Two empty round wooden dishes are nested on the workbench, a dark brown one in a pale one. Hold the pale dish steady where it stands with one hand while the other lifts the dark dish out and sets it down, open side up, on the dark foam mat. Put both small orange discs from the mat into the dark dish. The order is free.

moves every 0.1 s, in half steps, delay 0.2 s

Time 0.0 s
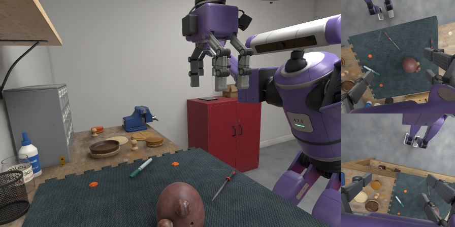C511 R542502459500600500539500408128e562463538 L522507361500600500539500408128e596466327

hold
Re508494500
Re520484499
Re530476496
Re536474495
Re540472494
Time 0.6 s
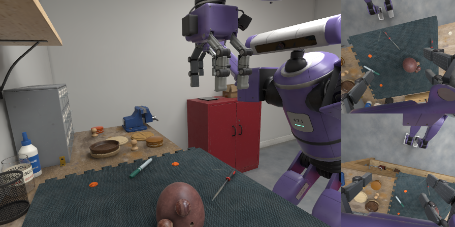C511 R542502459500600500539500408128e564461538 L522507361500600500539500408128e596466327

Re543470491
R497504505500502500500e534480495 L497502503500500500460
R487516520500510500500e504510514 L489508511502498501460
R475530538499520498500 L477514523505496503460
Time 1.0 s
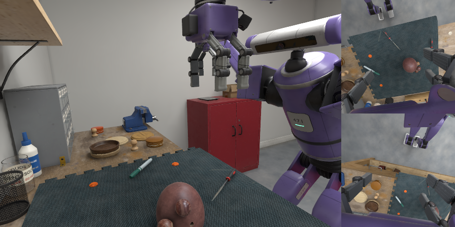C511 R542502459500600500539500408128e572455536 L522507361500600500539500408128e596466327

R463544555497528497500 L464520534505492505500
R457550563497532497500 L459524540506492507460
R458548559499530496500e465578547 L461524539508492506460
R462544551501528498500e476566535 L462522537508492506460
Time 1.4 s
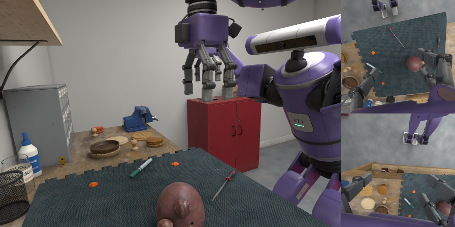C511 R536510468502600498523498403128e570462543 L516511367497600503543504410096e593467328

R458544546501528498500e509528525 L459524540508492506460
R451548550501532498500e537492513 L454528545508490508472
R443548552499536498500e533484506 L449530549510490508500
R439546545499538496500e513492501 L449532551510490508500
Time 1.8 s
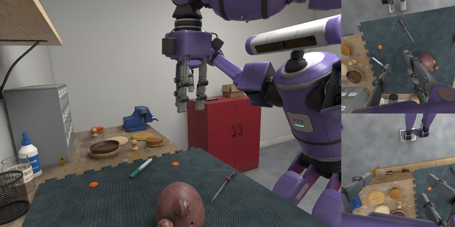C511 R527520479504600497500497400128e566476552 L507516376492599509548511413033e586469332

R435544536499538496500 L447532551511490510500
R433542530499536498500 L447534549511490510500
R429538523499536498500 L447530549510490508500e468512527
R426538516499538498500 L447530551508490508500
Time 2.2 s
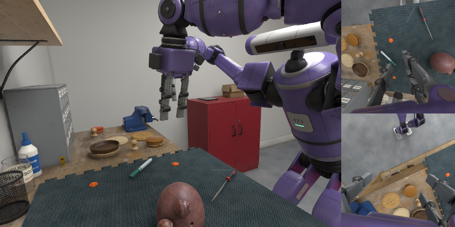C511 R513530488507600494472496404128e569475552 L496523387486598516554521418034e579472337

R419536507499538498500 L447532551509490510500
R415534500498536499500 L447532549511490510500
R411530491498536499500e408632487 L447530549511488510500
R409526483499538496500e403624463 L447532551510488508500
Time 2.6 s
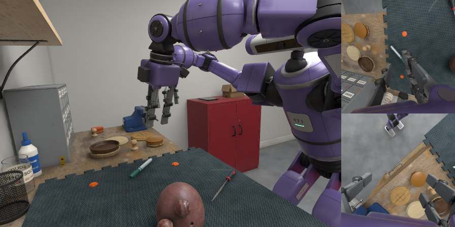C511 R497538491508599491446497416128e557484552 L484530398479595521558530424034e571476343

R406522473499538496500 L447532549510490508500
R405520463499536498500 L448532547509490510500
R404518457499536498500e435524432 L449530549509490510500
R403514455499536498500e441498427 L449530551511490510500
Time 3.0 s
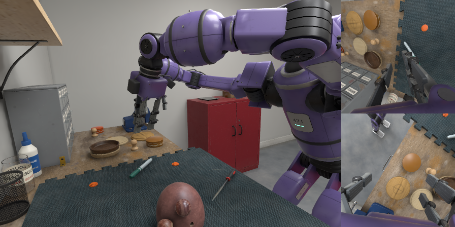C511 R476544487508599487424498435128e537510544 L472537410472592526562538432034e563481350

R401510456498534501500e447498423 L449530551510490508500
R401514454498534501500e446502413 L449530549508490508500
R401514456498536501500e445502401 L447534549509490510500
R401514454498536499500 L448536547509490510500
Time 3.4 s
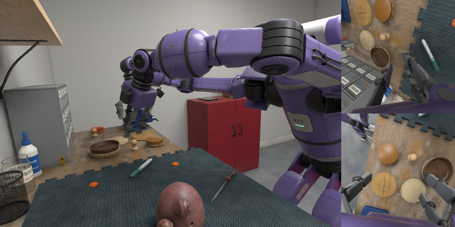C511 R455547477507598484410500457128e523513527 L461544421465589530565547440034e557488359

R415516458500532500500 L455532541508490508500
R435522465501526502500 L466528530505494505500
R449524472499522502500 L475522521503496505500
R457526476498522501500 L478524520503496505500
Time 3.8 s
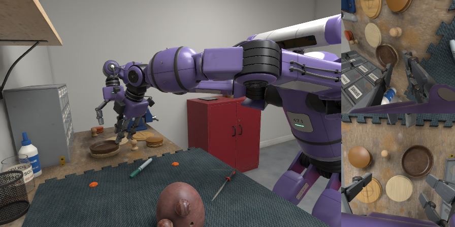C511 R436551468506598482402502480128e512512502 L450551431458584533566554448034e551495370

R468530480499528498500 L477528521
R479534483499534498500 L477532516
R485536490499534498500 L483528515
R493532496499528498500 L489520513
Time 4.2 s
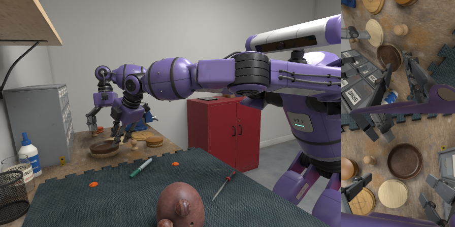C511 R429557462504598479400504500128e510508481 L445557435455583534566556450034e548501376

R498518494500516500500 L493510506
hold
hold
hold
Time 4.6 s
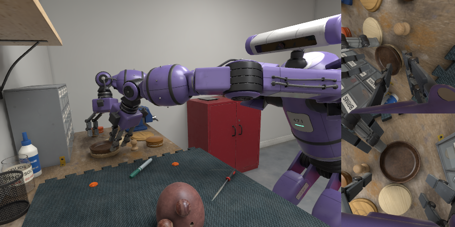C511 R427562461501598479402505517128e509513484 L443561437455583534566556450034e547505381

R499520498 L495510503
R500538494 L487520507
R499548490 L485528512
R499546488 L484526510
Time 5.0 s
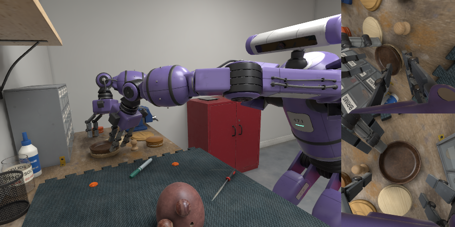C511 R427565461501598479402505517128e509514485 L442562437455583534566556450034e547506382

R501538489 L490522509
R500526494 L493514506
L497506503
R500504500 L498502501
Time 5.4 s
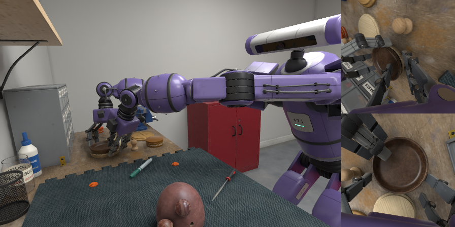C511 R427574458501598479402505517128e509519486 L439567439455583534566556450034e546511389

R500500500
R500500500500500500481
hold
hold
L500500500
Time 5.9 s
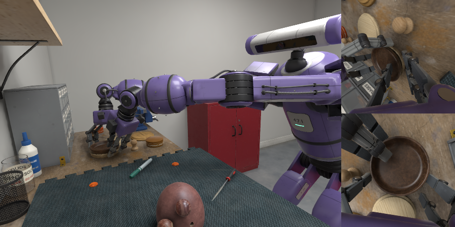C511 R427575458501598479402505517128e509520486 L439568440455583534566556450034e546512391

hold
hold
hold
hold
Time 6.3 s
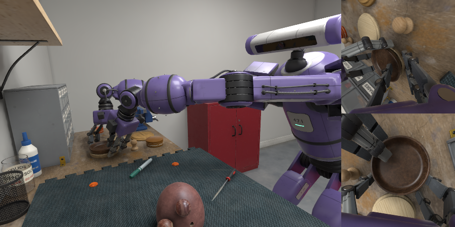C511 R427574458501598479402505517112e509520486 L439568439455583534566556450034e546512391

L500500500500500500466
hold
hold
hold
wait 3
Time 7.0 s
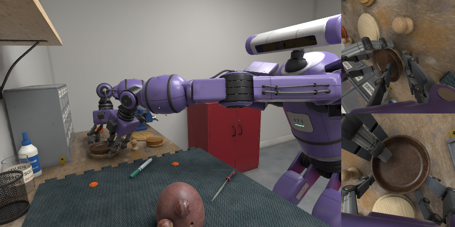C511 R427574458501598479401505517111e509520486 L439568439455583534566556450034e546512391

hold
hold
hold
L499492498
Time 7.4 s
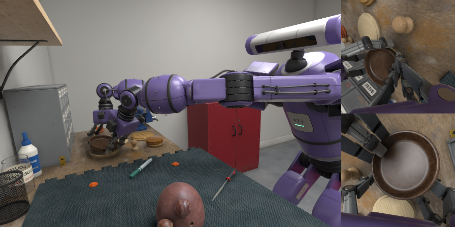C511 R427574458501598479401504517111e509520486 L439568439455583533566556450003e546512391

L500478494
L502464485499500498500
L503460472
L503464466499500496500
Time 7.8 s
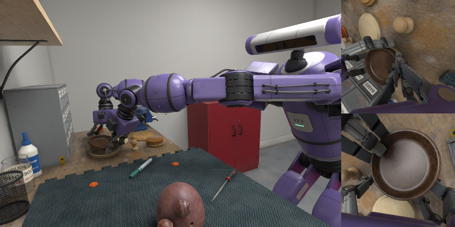C511 R427574458501598479401505517111e509520486 L439566439455583533566556450002e546511390

L503470466497500497500
L503480479497500497500
L499492490
hold
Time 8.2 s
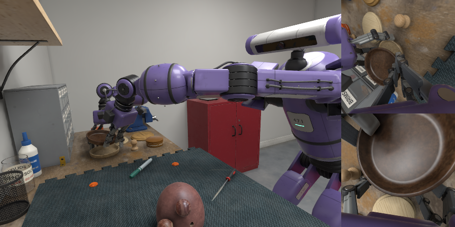C511 R427574458501598479402505517111e509520486 L440558432457584532567554449002e546506387

hold
hold
hold
L519500478499500498500
L541502458499500496500e513468408
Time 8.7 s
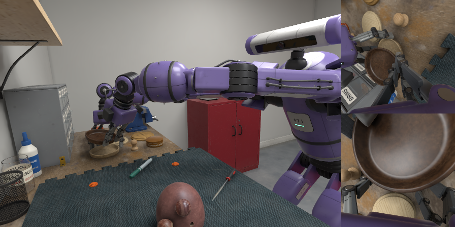C511 R427574458501598479402504517111e509520486 L440557431458585532568553449002e546506387

Re500500500 L560500437500502494500e525460390
R502502499 L572502429499502490500
L577502424497500488500
L577502422497500488500
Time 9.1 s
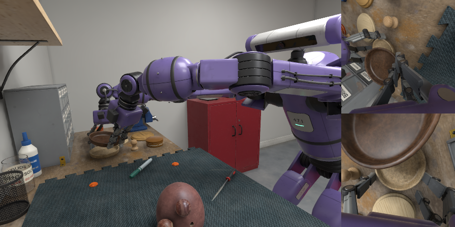C511 R427574458501598479402505517111e509520486 L448557423459586531569551448002e550500371

L577500422499502488500
L577502422499502488500
L577502422497502488500e553476428
L577502424497502488500
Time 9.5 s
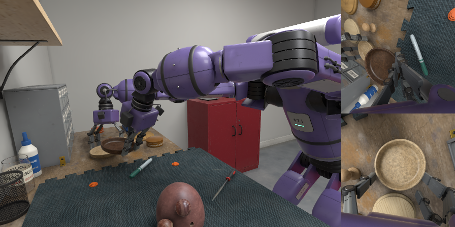C511 R427574458501598479401504517111e509520486 L464557407466589529572545447002e559494349

L577500424497500488500
L577504422497500490500
L575508422497502490500
L572516427497502490500
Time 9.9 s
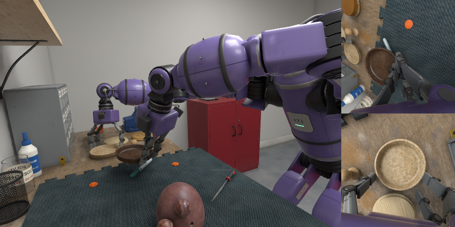C511 R427574458501598479401505516111e509520486 L482558390473592527575538446002e572489333

L557530443497500490500e540504465
L539544461498500492500e525510477
L520542480e510510489
L506532492
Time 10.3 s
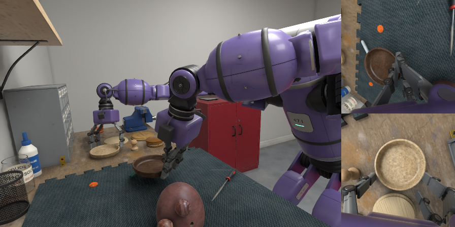C511 R427574458501598479401504517111e509520487 L497562375478594526577533445002e584490322

L501516498
L500506500
hold
hold
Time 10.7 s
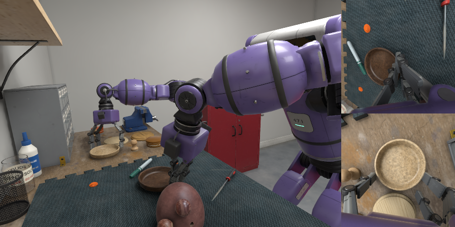C511 R427574458501598479401505517111e509520487 L499569372480595525578531445002e585492320

L498500501500500500520
hold
hold
hold
hold
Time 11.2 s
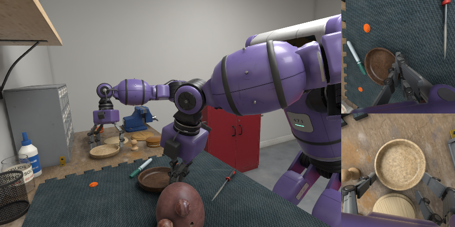C511 R427574458501598479401505517111e509520487 L499569372480595525578531445002e585492320

hold
R500502500499500498517
hold
hold
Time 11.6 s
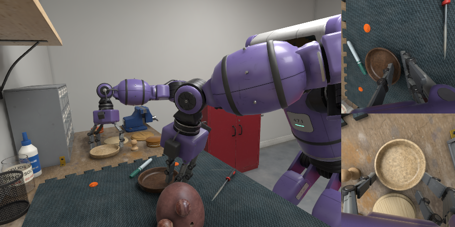C511 R427574458501598479401505517111e509520487 L499569372480595525578531445026e585492320

hold
hold
hold
R500496500 L502496499
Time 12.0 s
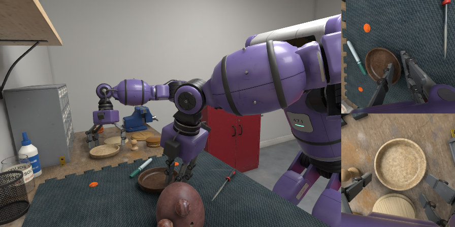C511 R427575458502598479402505517128e509520485 L499569372480595525578531445026e585492320

R499478504 L505476495
R500456508501498502500 L508452490
R505432503499494504500 L513426493
R511422493500488506460 L514408496500500500540
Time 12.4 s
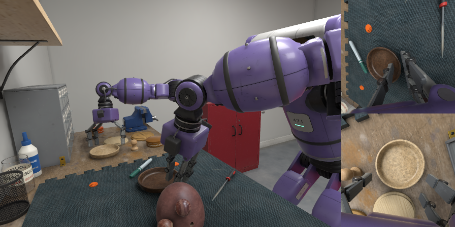C511 R427572459502598479401505516128e509519485 L500565371480595525578531445026e586491320

R512438468501480510460 L517400493500500500540e527460499
R509464440500474515460 L524404481499500498540e531460498
R505486416500472516500 L537418459497500495540e539468492
R504496404500472516460 L550436437492500492540e546476486
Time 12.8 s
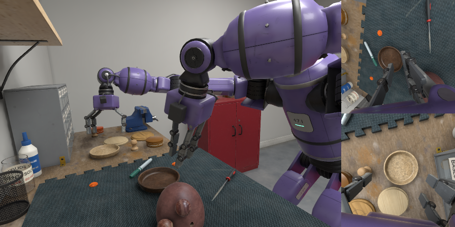C511 R429557454497598479400498505127e510514491 L504545370480595525578531445026e592484319

R504500400500472516460 L556454423490502492540e553484480
R504500404500470516460 L559466416490502492540e556492477
R502502406500470516460 L562474413492500492540e556500477
R502504404498470517460 L560478414492500492540e555502479
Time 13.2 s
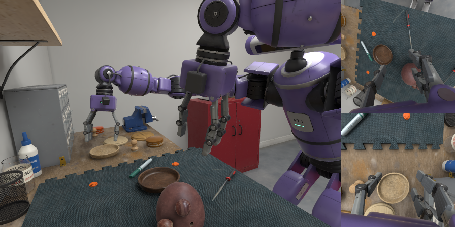C511 R430556434489597478403486483088e509515487 L515532355484597520578525443078e602478316

R502502404499470519463 L557482417490500492500e549502483
R502502406501470518500 L550484425490500492500e542502487
R504502406501470518500 L542488439492500494500e533502491
R502502404501470518500 L531490453495500495500
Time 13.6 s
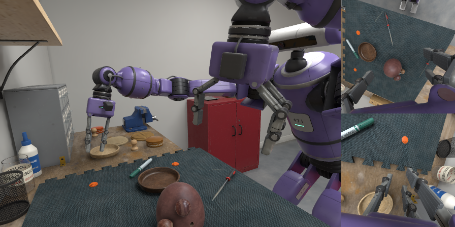C511 R431557413482595475412473461034e509516477 L528527337489598514579517442128e615479311

R502502404498470517500 L516496475
R502502406498470517500 L504500493
R502506413500472516500
R502514421500476516500
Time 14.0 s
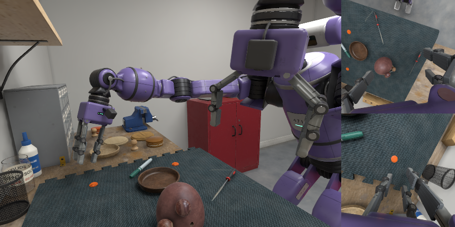C511 R432557391476592470428463442034e510516464 L533525329491599511580513441128e620479310

R502524444499482513500
R500532469500490506500
R497522490
R498508499
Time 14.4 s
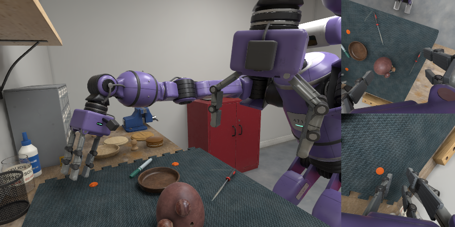C511 R432561377473590466442457431034e513517451 L533525329492599511580513441128e620479310

hold
hold
R502512499
R502526499
R500528500
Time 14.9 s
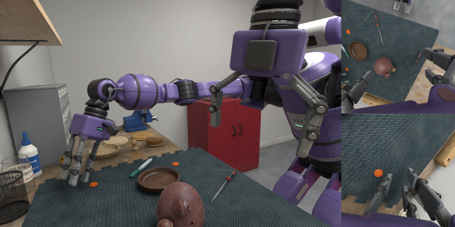C511 R432563376472590466443456430034e514518450 L533525329492599511580513441128e620479310

R501522504
R512512513
R522504527
R528500536e486526574
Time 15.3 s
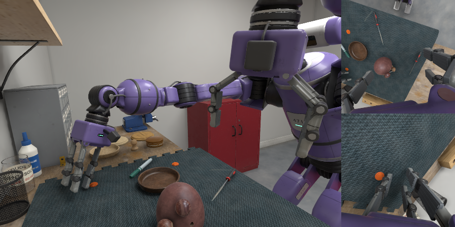C511 R432568376472590466443456430034e513521451 L533525329492599511580513441128e620479310

R531500537
R531500537
R531500537
R530500535
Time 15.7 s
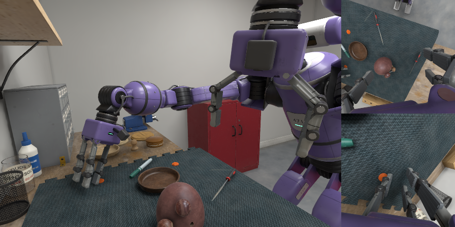C511 R438569383472590466443456431034e510526466 L533525329492599511580513441128e620479310

R527498532501498498500
R517488518507498494500
R510480508513500488500
R513484503520500482500
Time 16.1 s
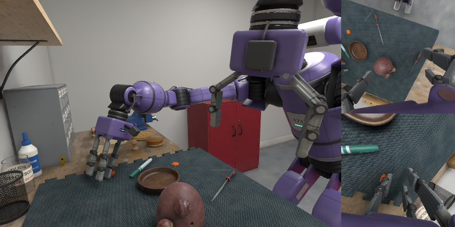C511 R444569390472590466443456430034e510528479 L533525329492599511580513441128e620479310

R519494508525500479500
R519498509525500479500
R521500511525500479500
R521502511526500481500
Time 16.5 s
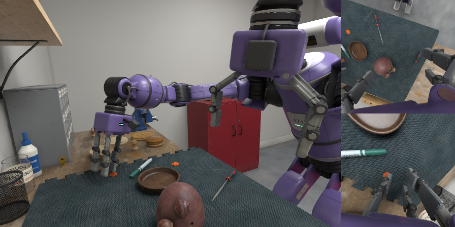C511 R447566392483596479439473425034e510522470 L533525329492599511580513441128e620479310

R521500509524500481500
R514500505515500488500
hold
hold
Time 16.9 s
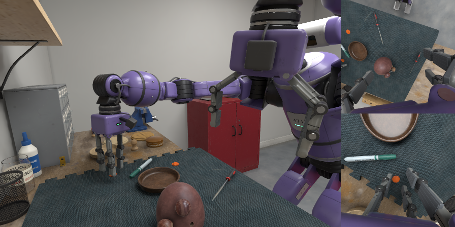C511 R452566395499600497437497422034e512517455 L533525329492599510580513441128e620479310

hold
R498514499
R495530497
R496532499
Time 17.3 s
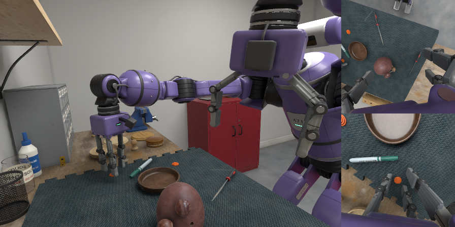C511 R452566395500600500437500422034e513516453 L533525329492599510580513441128e620479310

R498524501
R500512500
hold
R502506499500500500489
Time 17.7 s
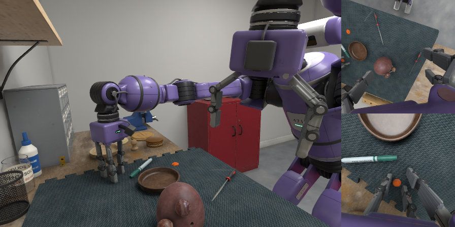C511 R452571395500600500437500422034e513518452 L533525329492599511580513441128e620479310

hold
hold
hold
hold
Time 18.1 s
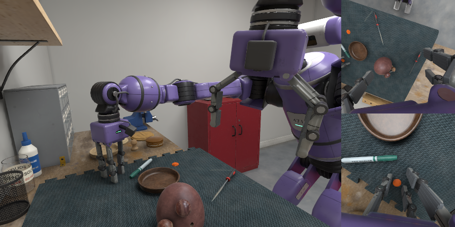C511 R452571395500600500437500422034e513519453 L533525329492599511580513441128e620479310

R499506498
R499506498500500500493
hold
R499506498500500500493
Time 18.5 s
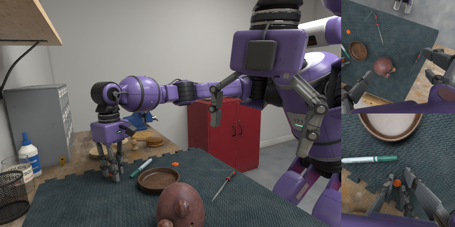C511 R452572395500600500437500422023e513519452 L533525329492599511580513441128e620479310

hold
hold
hold
R499490498
R501474498
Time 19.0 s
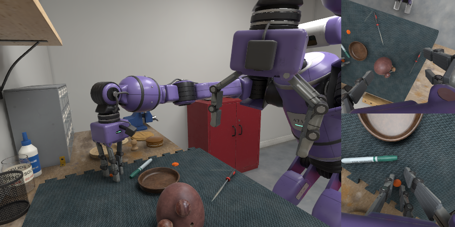C511 R452572395500600500437500422021e513519452 L533525329492599511580513441128e620479310

R510456497
R524452496
R539462492
R552478486
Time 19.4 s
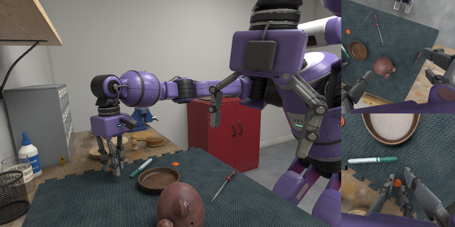C511 R453565394500600500437500422021e513516453 L533525329492599511580513441128e620479310

R560492484
R564498483
R564500485
R562502484
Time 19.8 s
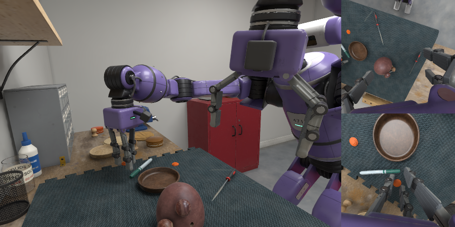C511 R465561391499600500437499422021e511516460 L533525329492599511580513441128e620479310

R562502484e497496513
R562502484
R558508485
R550518487
